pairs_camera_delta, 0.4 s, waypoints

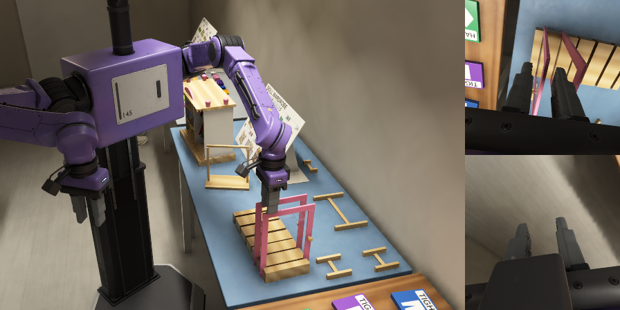R -318 140 1013, -1 87 49, 97 13 -22, 34. L 98 133 1199, -1 87 49, -32 -46 83, 26. Base. Camera 962, 1 -87 -49

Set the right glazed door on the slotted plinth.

R: position x=+0 y=+0 z=+0 | L: position x=-5 y=+34 z=+22 rotation rx=+0.2 ry=+0.4 rz=+0.3 | base forward=+0 left=+0 turn_left=+0.0
